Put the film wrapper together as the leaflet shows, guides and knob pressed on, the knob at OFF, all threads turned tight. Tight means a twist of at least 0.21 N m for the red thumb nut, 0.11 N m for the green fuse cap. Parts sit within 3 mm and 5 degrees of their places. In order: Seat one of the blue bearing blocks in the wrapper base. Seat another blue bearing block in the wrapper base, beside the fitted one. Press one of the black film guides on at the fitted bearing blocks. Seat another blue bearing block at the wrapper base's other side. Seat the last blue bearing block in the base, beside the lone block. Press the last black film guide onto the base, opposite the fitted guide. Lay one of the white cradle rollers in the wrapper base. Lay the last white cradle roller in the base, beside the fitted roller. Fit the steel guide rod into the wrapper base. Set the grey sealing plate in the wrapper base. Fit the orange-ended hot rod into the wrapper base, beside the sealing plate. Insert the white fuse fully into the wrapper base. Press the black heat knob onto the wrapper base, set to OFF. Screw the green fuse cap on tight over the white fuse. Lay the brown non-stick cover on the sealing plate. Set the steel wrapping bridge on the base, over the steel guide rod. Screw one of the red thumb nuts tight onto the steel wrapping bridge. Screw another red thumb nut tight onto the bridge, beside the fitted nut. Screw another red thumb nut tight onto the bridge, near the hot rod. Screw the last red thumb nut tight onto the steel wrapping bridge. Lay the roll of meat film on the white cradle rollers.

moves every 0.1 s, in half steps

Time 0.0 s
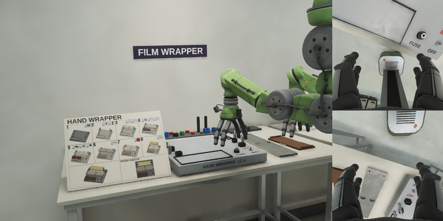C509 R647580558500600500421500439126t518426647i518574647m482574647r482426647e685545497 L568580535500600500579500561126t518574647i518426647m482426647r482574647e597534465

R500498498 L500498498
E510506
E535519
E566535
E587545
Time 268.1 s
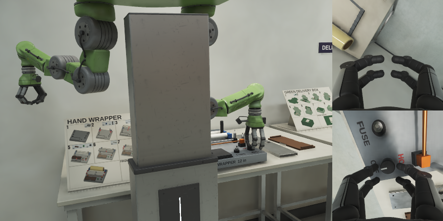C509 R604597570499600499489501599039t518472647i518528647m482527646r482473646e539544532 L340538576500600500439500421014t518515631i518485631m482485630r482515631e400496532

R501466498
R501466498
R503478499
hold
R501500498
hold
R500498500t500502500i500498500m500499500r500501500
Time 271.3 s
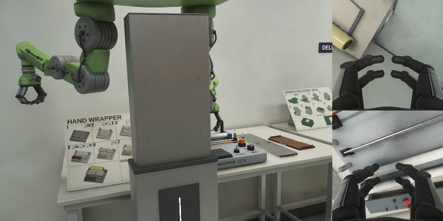C509 R559586616500600499400500499036t518474647i518526647m482526647r482474646e540537545 L340538576500600500439500421014t518515631i518485631m482485630r482515631e400496532

R465500537502466501500
R478500522502478501500
hold
hold
hold
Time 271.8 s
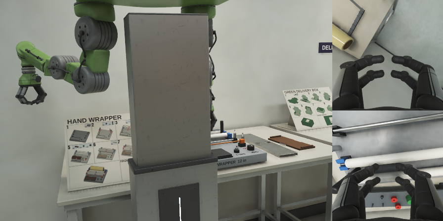C509 R552587623500600499402500479036t518474647i518526647m482526647r482474646e540537548 L340538577500600500439500421014t518515631i518485631m482485630r482515631e400496532

hold
R484500516500484500500
R468500534500470500500
R461500542500464500500e495486534
R462500540502462501500e493486534
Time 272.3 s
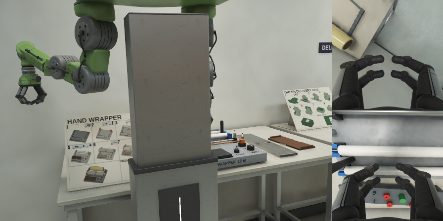C509 R547587629500600499407500462036t518474647i518526647m482526647r482474646e539535553 L340538576500600500439500421014t518515631i518485631m482485630r482515631e400496532

R462500538502462501500
R463500536502462501500
R462500538502462501500
R462500538500464500500
R462500540500464500500
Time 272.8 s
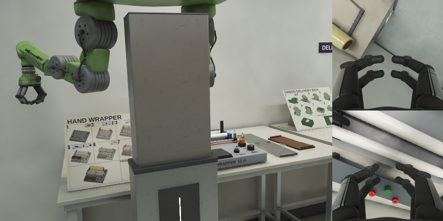C509 R537587639501600499426500433036t518474647i518526647m482526647r482474646e536532563 L340538576500600500439500421014t518515631i518485631m482485630r482515631e400496532

R460500539501464503500
R462500538501462503500
R462500538502462501500
R462500538502464501500
R462498538502464501500
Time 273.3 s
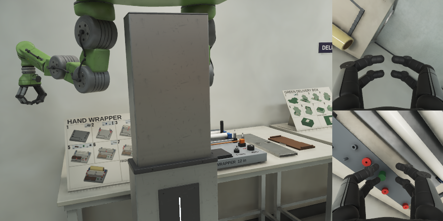C509 R526588650500600499453499412036t518474647i518526647m482526647r482474646e533528574 L340538576500600500439500421014t518515631i518485631m482485630r482515631e400496532

R462498538502464501500
R465500537502464501500
R474508527500474500500
R484512516500484500500
R494510504
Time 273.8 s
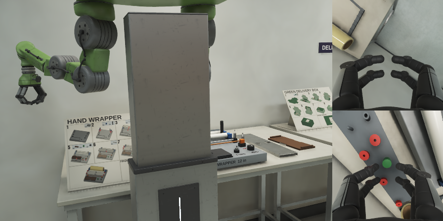C509 R517590659501600499478499402036t518474647i518526647m482526647r482474646e529524583 L340539577500600500439500421014t518515631i518485631m482485630r482515631e400496532

hold
R501498496502500501500
hold
hold
R503500499
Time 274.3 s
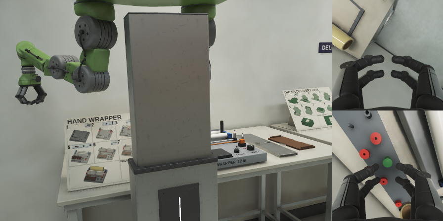C509 R517590659500600500479500402036t518474647i518526647m482526647r482474646e529524583 L340538576500600500439500421014t518515631i518485631m482485630r482515631e400496531

hold
hold
hold
hold
hold
R501510498e499512504
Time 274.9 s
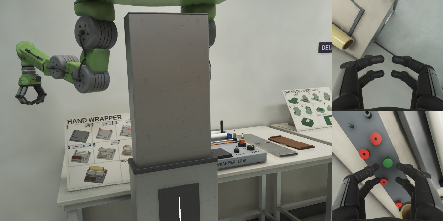C509 R517590659500600500479500402036t518474647i518526647m482526647r482474646e529524582 L340538576500600500439500421014t518515631i518485631m482485630r482515631e400496532

R501522498
R501530498
R503530499
R503530497
R503522497
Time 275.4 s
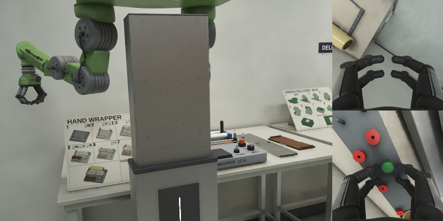C509 R517598659501600500479500402036t518474647i518526647m482526647r482474646e529527583 L340539577500600500439500421014t518515631i518485631m482485630r482515631e400497532

hold
R501502496
hold
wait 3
Rt500505500i500495500m500495500r500504500
hold
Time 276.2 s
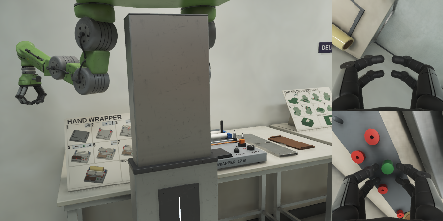C509 R517599659501600500479500402035t518474647i518526647m482526647r482474646e529528583 L340539576500600500439500421014t518515631i518485631m482485630r482515631e400497532

Rt500505500i500495500m500495500r500505500
Rt500505500i500495500m500495500r500505500
Rt500505500i500495500m500495500r500504500
Rt500505500i500495500m500495500r500504500
Rt501500500i500499500m500495500r500504500
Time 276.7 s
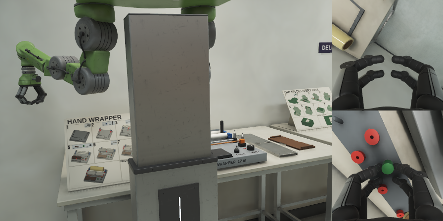C509 R517599659500600500479500402023t518481647i518520647m482518647r482481646e529528583 L340538576500600500439500421014t518515631i518485631m482485630r482515631e400497532

Rt500499499m500495500r500504500
Ri500500499m500495500r500504500
Rm500495500r500504500
Rm500495500r500504500
Rt500499500m500495500r500505500
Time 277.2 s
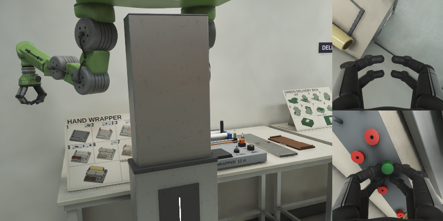C509 R517599659501600500479500402024t518480646i518520647m482511647r482487646e529528583 L340539576500600500439500421014t518515631i518485631m482485630r482515631e400497532

Rm500495500r500505500
Rm500495500r500505500
Rm500496500r500505500
Rr500505500
Rt500503500i500495499m500494498r500505498
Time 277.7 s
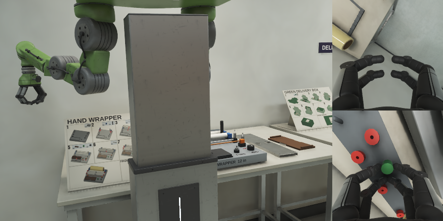C509 R517599659500600500479500402025t518479646i518520646m482506647r482493647e529528583 L340538576500600500439500421014t518515631i518485631m482485630r482515631e400497532

Rt500510497i500485495m500484492r500514493
Rt500504500i500496500m500498499r500503499
Rt500504499i500494498m500491496r500509497
Rt500511496i500485494m500482490r500518491
Rt500517492i500474488m500473483r500527484
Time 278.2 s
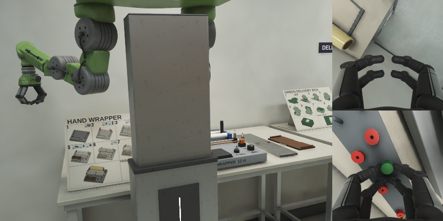C509 R517599659501600500479500402021t518481646i518518646m482505647r482494647e529528583 L340538576500600500439500421014t518515631i518485631m482485630r482515631e400497532

R503496499i500475489m500473484
R503488499t500517493i500475489m500473484r500526485
R501478498
R501470498
R503466499
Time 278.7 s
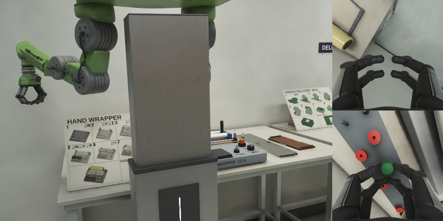C509 R517594659500600500479500402019t518482646i518517646m482504646r482494646e529527582 L340538576500600500439500421014t518515631i518485631m482485630r482515631e400497532

R503468499
R501478496
hold
hold
hold
R503490499
